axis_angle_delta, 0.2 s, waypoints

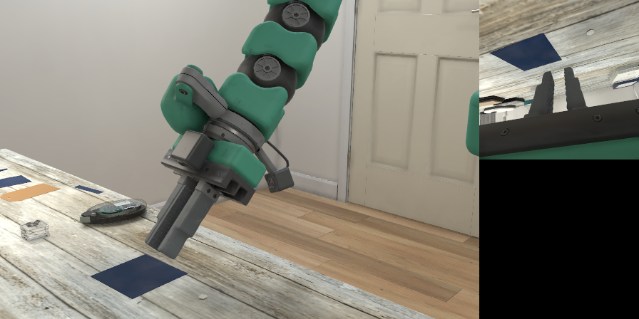R 608 -283 49, 68 -5 -73, 9 100 1, 16. Camera 949 168 292, -68 -68 -26, -70 71 0

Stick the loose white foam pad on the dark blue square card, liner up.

position: -1.1 2.7 -0.5; rotation: 0.03 0.02 1.00 2.7; gripper: 2.0
